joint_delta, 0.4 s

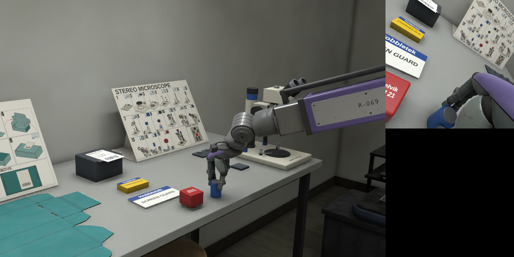R joints -8 71 49 -32 -45 56, 649 29 46, 0 0 -100, 86 -50 0, 27, tips 15 24 122, 24 66 123, 6 67 123, -8 29 71, -16 30 62. Torso joints 700. Base. Camera 62 1126 530, 51 -83 -24, -85 -53 3

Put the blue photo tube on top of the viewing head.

R559565479563473383485t502516495i499491498m500495498r500499494l500501497 B500500500
